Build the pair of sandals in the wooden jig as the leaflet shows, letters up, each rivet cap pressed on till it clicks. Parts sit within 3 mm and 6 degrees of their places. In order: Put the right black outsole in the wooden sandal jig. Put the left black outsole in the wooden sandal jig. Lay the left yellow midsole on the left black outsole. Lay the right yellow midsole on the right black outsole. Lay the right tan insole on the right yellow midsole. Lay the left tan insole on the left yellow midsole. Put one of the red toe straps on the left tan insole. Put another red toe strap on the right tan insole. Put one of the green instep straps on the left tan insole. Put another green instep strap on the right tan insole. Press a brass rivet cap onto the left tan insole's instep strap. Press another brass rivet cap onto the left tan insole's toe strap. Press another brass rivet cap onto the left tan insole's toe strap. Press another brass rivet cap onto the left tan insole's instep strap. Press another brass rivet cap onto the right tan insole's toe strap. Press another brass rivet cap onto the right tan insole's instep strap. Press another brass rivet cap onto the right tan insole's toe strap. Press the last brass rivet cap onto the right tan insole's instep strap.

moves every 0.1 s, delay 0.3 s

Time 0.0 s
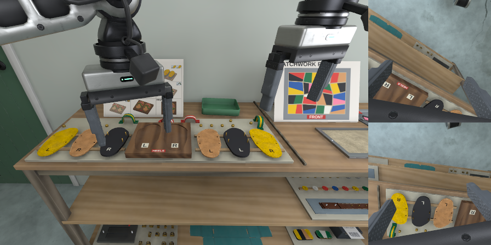C532 R550535325500600500406500465110e604492279 L477548317500600500406500466110e419508276 E480532

hold
B504500506
B514500521
B526501538
R498501503 B534502549
L498501501 B534502550
B527501540
B515500522
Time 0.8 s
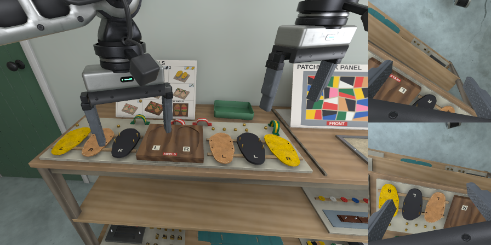C532 R550535325500600500406500465110e604492279 L477548317500600500406500466110e419508276 E480532

B506500501
B508500484
R501500499 L501499500 B518499469
L501501503 B528499457
R501501502 B536498446
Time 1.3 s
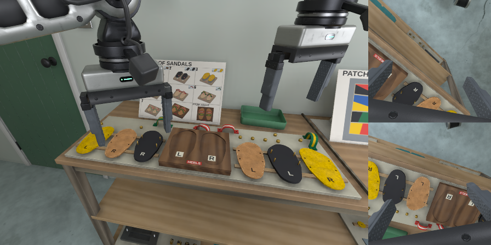C532 R550535325500600500406500465110e604492280 L477548317500600500406500466110e419508276 E480532

B542498437
R501500500 B546497431
B548497428
B548497428
B545497432
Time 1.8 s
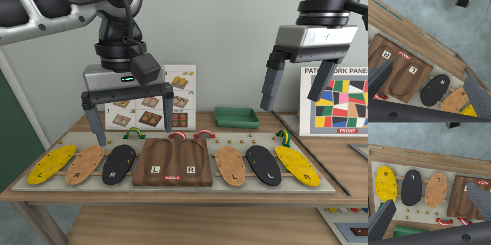C532 R551535325500600500406500465110e605493279 L477548317500600500406500466110e420508276 E480532

B540497439
B533498448
B526499460
B517500474
B508500488
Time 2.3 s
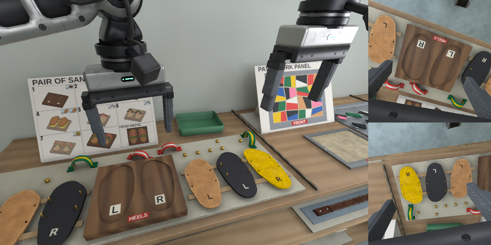C532 R551535325500600500406500465110e605493278 L477548317500600500406500466110e420508276 E480532

R499500499 L499499498
hold
R499500500
hold
hold
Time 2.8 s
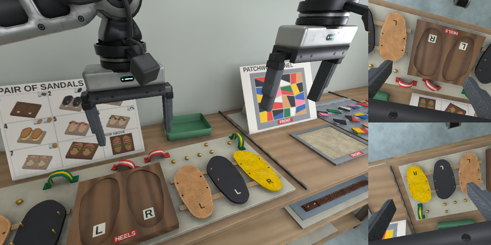C532 R550535325500600500406500465110e604493279 L477548317500600500406500466110e419508276 E480532

hold
E506503
E526516
E555534
E578549
E582551
E563539
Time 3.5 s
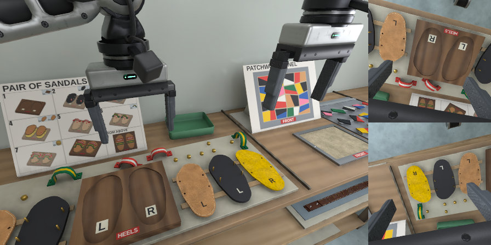C534 R556534322500600500404500471110e607492273 L482547318500600500404500471110e422507281 E483534

hold
hold
hold
hold
hold
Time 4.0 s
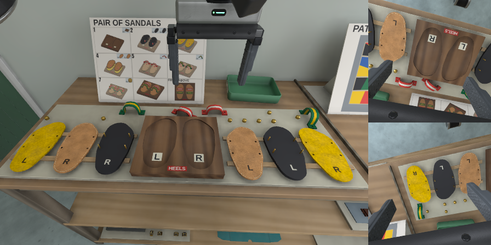C546 R584530300500600500400500504110e616487237 L513543321500600500400500505110e444503305 E502546

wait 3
L502500498499499499500
L505501496498498496500
L508501494496496494500e496501500
L511500492494494492500e496500500
L514499489492492490500e494502501
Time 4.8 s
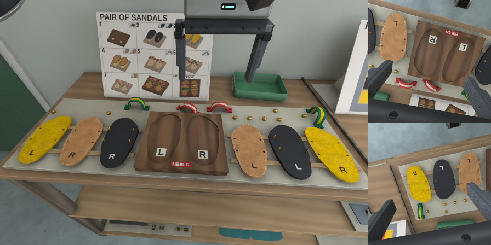C546 R584530299500600500400500505110e616487236 L514543320502600499400503504110e444503306 E503546

L517498486490491488500e493503501
L520495484487489486500e492504501
L522492483485487485500e490505501
L523487482482484484500e489505501
L524482481478482483500e487506501
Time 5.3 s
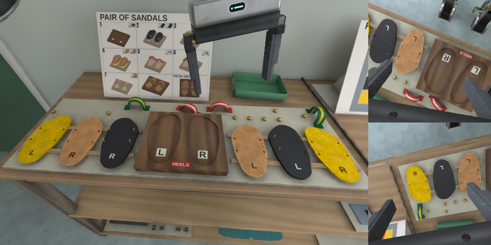C546 R584530299500600500400500505110e616487236 L523542313524596484403522486110e441504306 E503546

L525476483475480482500e487506501
L525470486472479483500e486508501
L523464490468477483500e486508501
L520458496464476483500e484508500
L517454503461475484500e483508499
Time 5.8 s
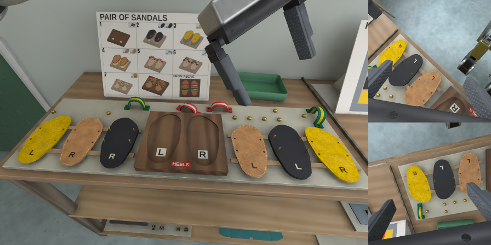C546 R584530299500600500400500505110e616487236 L536530304560570463425533442110e435507307 E503546

L513452512457475485500e483509499
L507452522453475485500e483511499
L500455533450475486500e482511498
L493460542447475487500e482510497
L487468551445476487500e481509496
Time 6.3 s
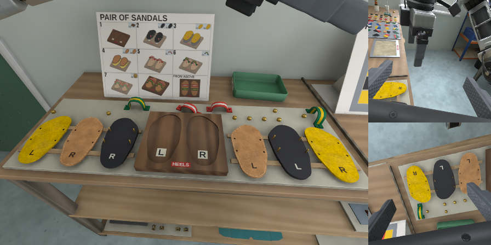C546 R584530299500600500400500505110e616487236 L544505308593517466468486406110e426511307 E503546

L480479557443477486500e482510496
L474493561442477486500
L468507562442477486500
L463520559442477486500
L459533553442477487500
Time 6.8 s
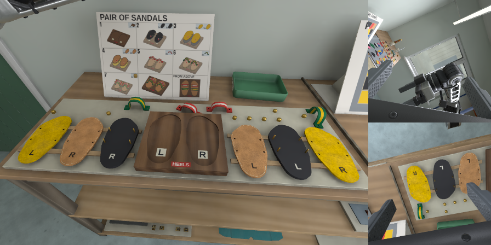C546 R584530299500600500400500505110e616487236 L536491336597481516489409459110e416516304 E503546

L456546545443476487500
L454556535445475488500
L453563523448475489500e485508492
L452566513451474491500e486507492
L450566505455473494500e488510493
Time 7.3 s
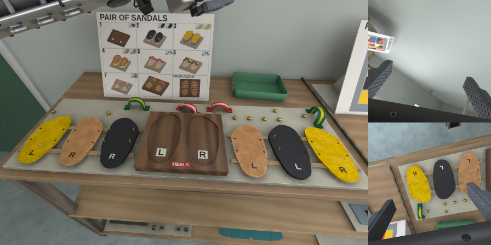C546 R584530299500600500400500505110e616487236 L513512363574508567462423551110e406522301 E503546

L451565496458474497500
L452561487461475499500
L454555479464476500500e490511493
L458550473467477502500e492513495
L461543469469479504500e492510494
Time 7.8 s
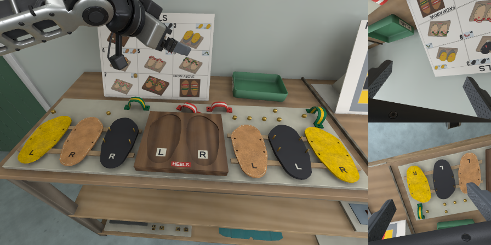C546 R584530299500600500400500505110e616487236 L486547363542561567425483564110e399527296 E503546

L464535466472481505500e494506495
L467529465475483505500e492506493
L471523466478485505500e494507494
L475518469480487506500
L478514472483489506500
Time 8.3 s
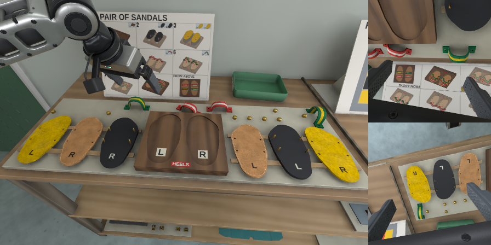C546 R584530299500600500400500505110e615487236 L465569346517592534405506532110e394532292 E503546

L481510476486491506500
L485506479488493505500
L488504483491494504500e498504498
L491503488493496503500e498506498
L495502493
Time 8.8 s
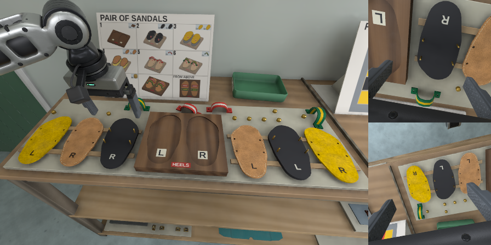C546 R584530299500600500400500505110e616488236 L454577331503600507401502511110e392534290 E503546

L499500498498499501500
L500500500
L500500500500500500500
L500500500
hold
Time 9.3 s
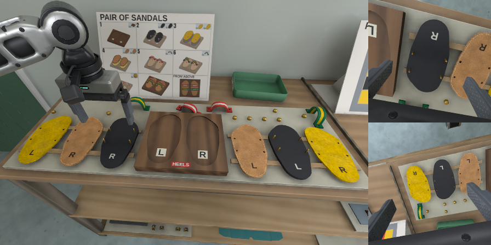C546 R584530299500600500400500505110e616487236 L451577327500600499400500506110e391535289 E503546

hold
R498501501501502502500
R494501501502504505500
R491501502502506508500e502503496
R487501503503509511500e502503494
R484500504504511514500e504505492
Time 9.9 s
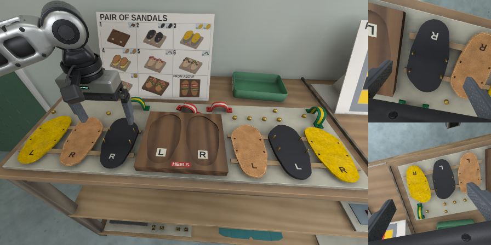C546 R584530300498600501400498507110e616488235 L451577327500600500400500507110e391535289 E503546

R481498505504514517500e506508492
R478495507504516520500e506510491
R474492509503518524500e507512490
R472487510501521528500e507513490
R472481511499523531500e508515490
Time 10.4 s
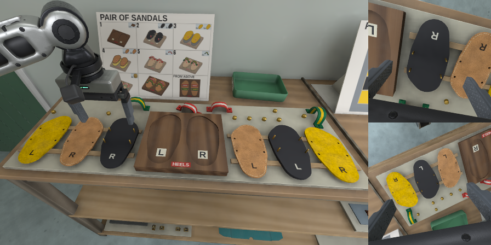C546 R575530302474596511408472527110e618492231 L451577327500600500400500507110e391535289 E503546

R473475513497524535500e509518490
R475469514495525539500e509520490
R479463516491525542500e509522491
R485457517488524545500e508523494
R492454518484523549500e508524495
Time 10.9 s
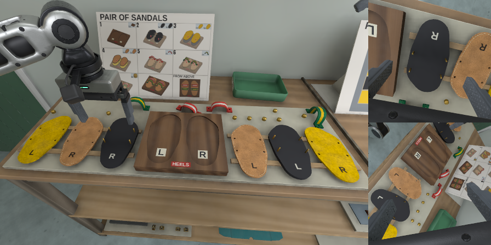C546 R560520308433568530457431558110e623500225 L451577327500600500400500507110e391535289 E503546

R500453519480521552500e508526498
R509456520476518555500e507527502
R517461522473515557500
R523469524470512558500
R526480526468508558500
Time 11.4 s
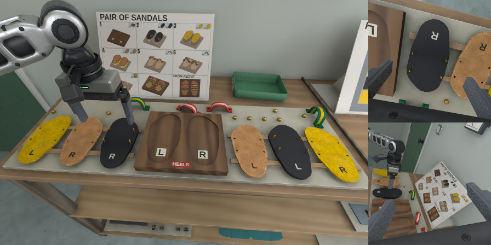C546 R555495318416507554546457577110e627513223 L451577327500600500400500507110e391535289 E503546

R526492528466505558500
R523505529463503558500
R517518528462502556500
R510531526461501554500e500519520
R502542524459501551500
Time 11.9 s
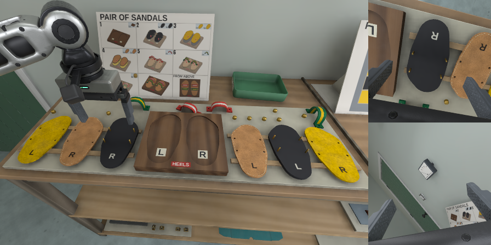C546 R568484332445469578546566559110e629526229 L451577327500600500400500507110e391535289 E503546

R496551521458502547500e498512522 Le500499501
R493561517457504542500e498505521
R497565512457509538500e498505519
R500571508457512533500e495506522
R503573503457515527500e495504521
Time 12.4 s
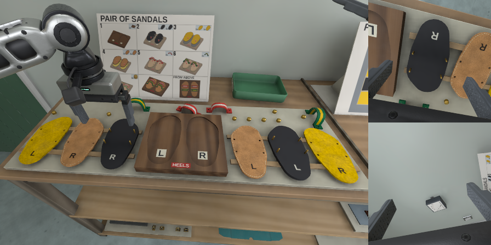C546 R570507345469497595459591489110e628535241 L451578327500600500400500507110e391536289 E503546

R505571496458517522500e494503521
R505566489460519517500e495502519
R504560482462519513500e495501518
R504552477465518510500e494500517
R503543474468518506500e495500515
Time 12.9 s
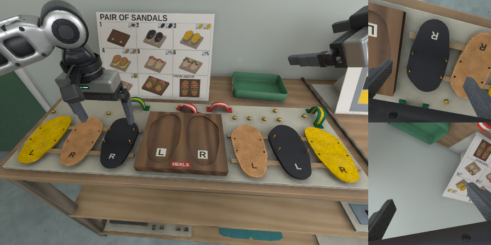C546 R571544346480557580414529458110e626536251 L451577327500600500400500507110e391535289 E503546

R503535472471516503500e494499515
R503528472473515501500e495499513
R503522473476513499500e496499511
R503516476480511498500e495498511
R503512479483509497500e496499509
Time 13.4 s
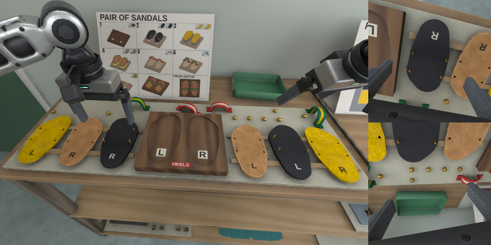C546 R572569333490592538402496483110e623536259 L451577327500600500400500507110e391535289 E503546

R503508482486508497500e496499508
R503506486489506497500e498499505
R502504490492504498500e499498503
R501501494495503499500
R501500498498501499500
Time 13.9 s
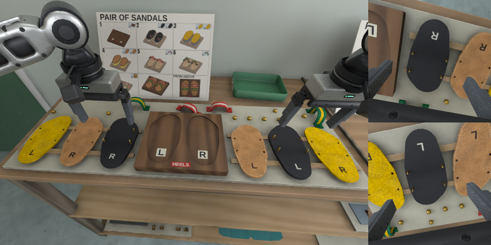C546 R574576321498600506400498503110e621536264 L451577327500600500400500507110e391535289 E503546

hold
R500500500
hold
R500500500500500500488 L500500500500500500488
R500505500 L500505500
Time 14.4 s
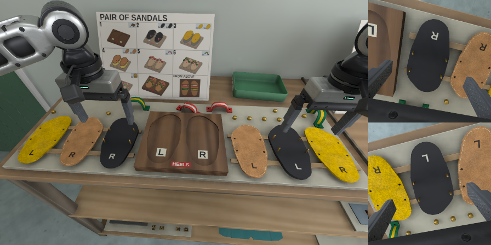C546 R575577319500600500400500507110e621535264 L451577327500600500400500507110e391535289 E503546

R500512500 L499512500
R500521500 L499520499
R499527499 L500527499
R500526499 L500527500
R500520500 L500521500
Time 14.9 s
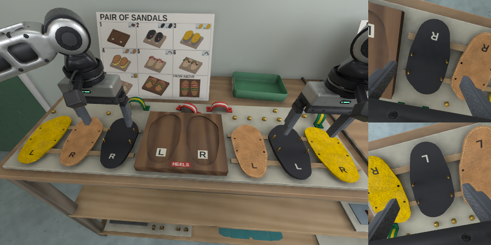C546 R575582319500600500400500507098e621537264 L451582327500600500400500507098e391537289 E503546

R500512500 L500512500
R500505500
R500501500 L500501500
hold
hold
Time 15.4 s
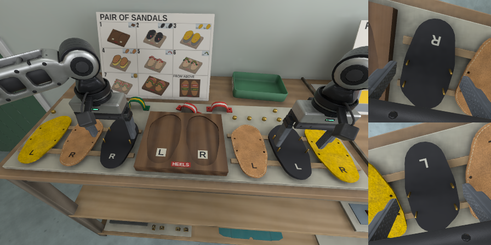C546 R574591319500600500400500507098e621540263 L451591327500600500400500507098e391541288 E503546

R500505500 L500505500
R499513501 L501513500501500499500
R499517501 L501518500
R500516500 L500516500
R500510500 L500511500
R500504500
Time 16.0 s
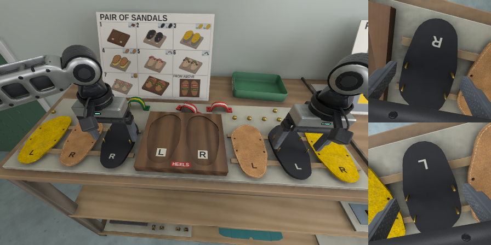C546 R574596319500600500400500507098e621541263 L451596327501600500400501507098e390543287 E503546

R500501500
hold
L500500500500501500460
L500500500500501500460
L500500500500500500460
L500500500500499500490
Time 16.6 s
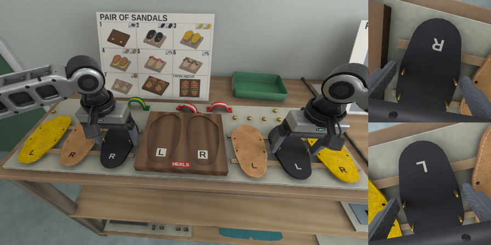C546 R574599319500600500400500507098e620542263 L451599327501600501400501507098e390544287 E503546

L500500500500500500490
L501495500500500501490
L502487500500500501490
L510481500500500500490
L521478500500500499490
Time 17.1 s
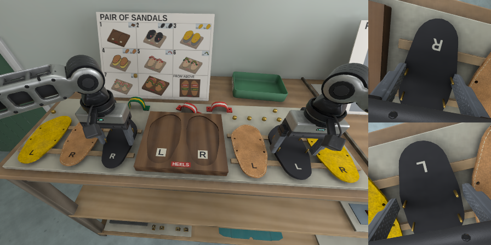C546 R574599319500600500400500507098e620542263 L451599327501600501400501507069e391544287 E503546

L533482500500500500490e521492521
L544489500500500500490
L550495499500500500490
L551498499500500500490
L551500499500500500490
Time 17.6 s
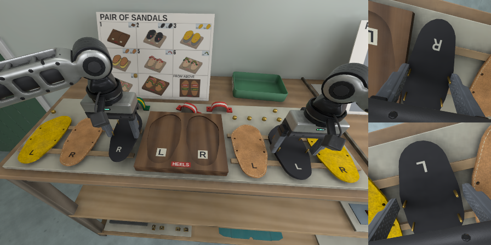C546 R574599319500600500400500507098e621542263 L462589327500600501400500507061e400541296 E503546

L551500500500500500490
L551500500
L551500499
L547501499
L540503500e536498505
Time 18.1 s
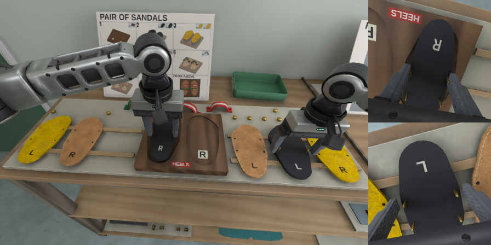C546 R574599319500600500400500507098e620542263 L491589326500600500400500507057e424542308 E503546

L529506500501500499490e525500502
L517509500e515504500
L507508500e506502500
L502504500e502501500
hold
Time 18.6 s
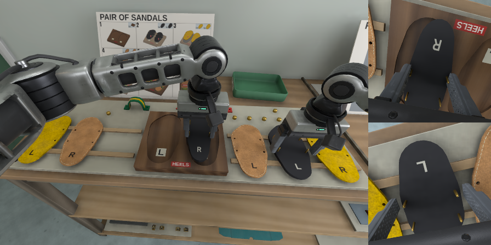C546 R574599319500600500400500507098e620542263 L512591326500600501400500507056e442543310 E503546

hold
L500500500
L500502501503501500500
L500504502505501499500
L499503500
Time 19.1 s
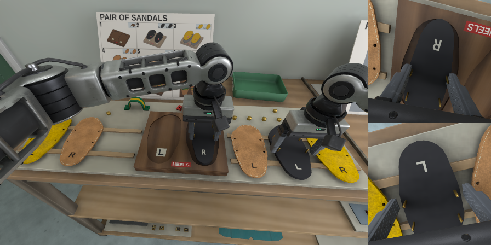C546 R574599319500600500400500507098e620542263 L513593326501600501400501507056e442543310 E503546

L499501498
L500501498499500501500
L500502499497500501500
L500503500497500500500
L500503500498500500500
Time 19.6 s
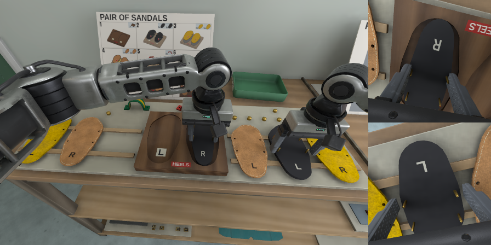C546 R574599319500600500400500507098e621542263 L513594326501600504400501508056e442544310 E503546

L500502500
hold
hold
R500500500500500500460 L500501500500500500540
R500500500500500500460 L500501500500500500540
R500500500500500500460 L500501500500500500538
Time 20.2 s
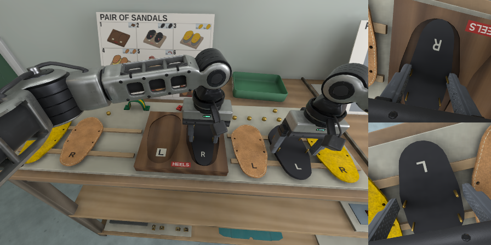C546 R574599319500600500400500507098e620542263 L513595326501600501400501508056e442545310 E503546

R500500500500500500490
R500500500500500500490
R500500500500500500490
R500500500500500500490
R500500500500500500490
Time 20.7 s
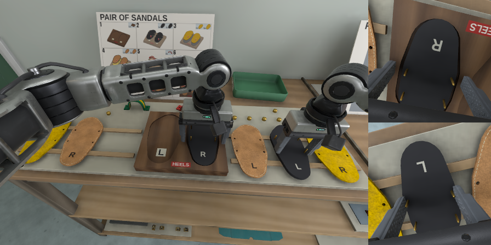C546 R574599319500600500400500507070e620542263 L513596326501600501400501508101e442545310 E503546

R500497500500500500490 L500495501
R500491500500500500490 L500487500
R497484501500500500490 L495483500
R491479501500500500490 L486485501
R481478502500500500490 L474490502
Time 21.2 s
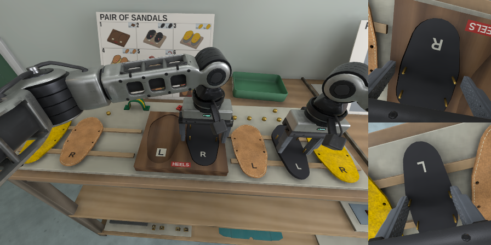C546 R574597319500600500400500507062e621542263 L513593326501600501400501508101e442544310 E503546

R471482503500500500490 L462495502
R464488504500500500490e484498526 L453498503
R460494504500500500490 L448499503499500500500e454497489
R459498504 L447500503e453497485
R458499504 L447500503e456498482
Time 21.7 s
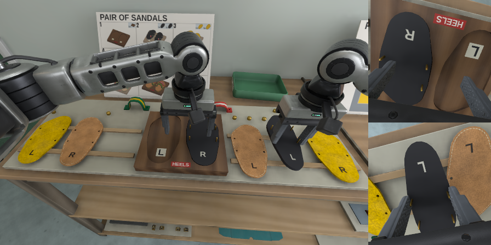C546 R562587320500600500400500507058e616540272 L497588327501600501400501508101e427542308 E503546

R458500505 L447501503e458498479
R458500505 L447500503e459497476
R459500504 L448500503e463496475
R459500504 L448500503
R458500504 L447500504
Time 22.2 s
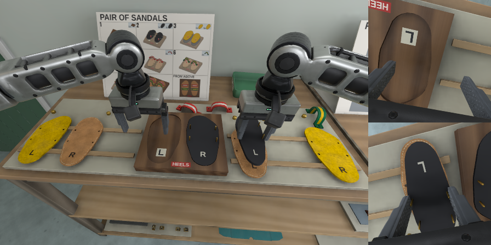C546 R539587323500600500400500507057e602542287 L467588329501600501400501508101e402541297 E503546

R458500504 L447501503
R459499504 L447501503
R459499505 L447500503
R458500505 L447500503
R458500504 L448500504
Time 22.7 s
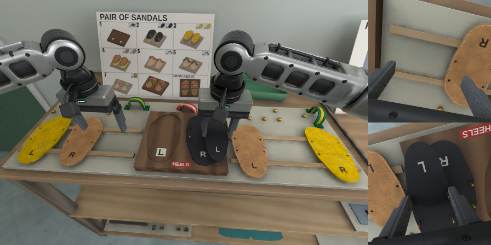C546 R516587325500600500400500507057e583543298 L438588331501600500400501508101e385539282 E503546

R459501504 L448500504
R460502504 L447501503
R464504503e465496504 L450504503499499501500
R471507503 L456507503
R480509502 L467511502
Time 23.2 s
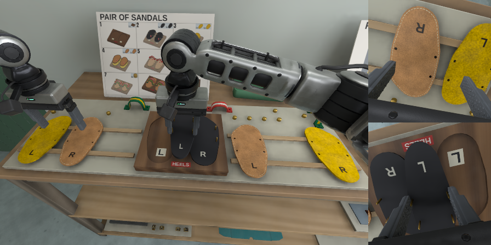C546 R494588327500600500400500507057e561543303 L409588333501600500400501508101e376536268 E503546

R490511501 L481513501
R497509501 L493512500e499498498
hold
hold
hold
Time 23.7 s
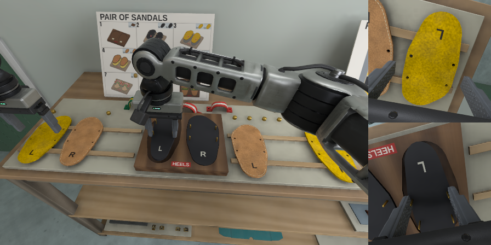C546 R484592328500600500400500507057e552543304 L394594334500600499400501507101e375536265 E503546

L500500500
R500501500501500500500 L500503499
R500503501503499500500 L499509498501500500500
R500504500504499500500 L499512498
R500502498 L500512500
R500501498500500500500 L500511500
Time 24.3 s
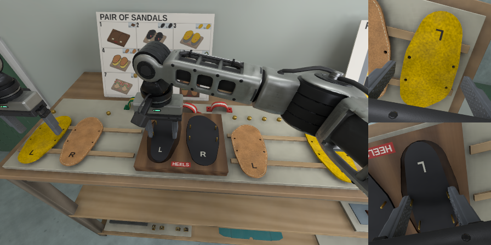C546 R484593328500600502400499506057e552544304 L394596333500600500400500507101e375536264 E503546

R500502499498500500500 L500510500
R500503500497500500500 L500506500
R500503500497500500500
R500502500498500500500 L500501500
hold
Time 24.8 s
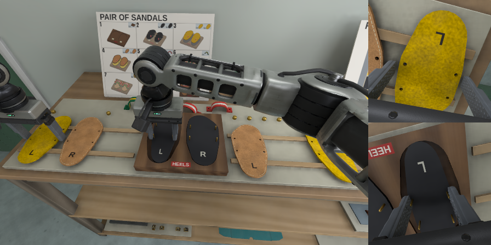C546 R484595328500600502400499506057e553545303 L394602333500600500400500507101e375537264 E503546

hold
hold
R500501500500500500540 L500499500500500500486
R500501500500500500540
R500501500500500500540
R500500500500500500513 L500500500
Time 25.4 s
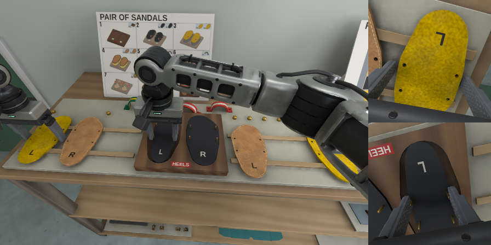C546 R484595328499600500400499506058e552545303 L394602333500600500400500507093e375537264 E503546

hold
hold
R500495500 L500497500
R501487500 L500490500
R508484500 L503482500
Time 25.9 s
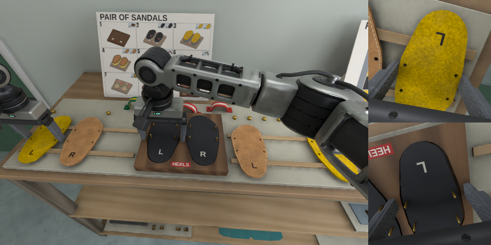C546 R484595328499600500400499506102e552545303 L394602333500600500400500507091e375537264 E503546

R519485499 L507476500
R532490498 L515474500
R543494497 L525477499
R549497496e547498493 L533484499
R551499496 L539491499
